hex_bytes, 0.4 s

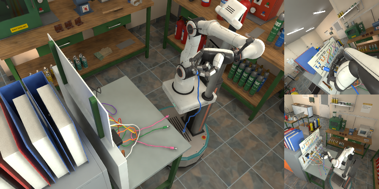R 254 722 719, -60 34 -72, -77 0 64, 0, tips 25 59 155, 27 79 156, 9 64 89, -15 61 79, -31 59 72. Base. Camera 1409, 1 77 64, 100 -1 0

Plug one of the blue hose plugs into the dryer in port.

78296D79F800800800FFF800800800800800800800800800800800800800800800800800800
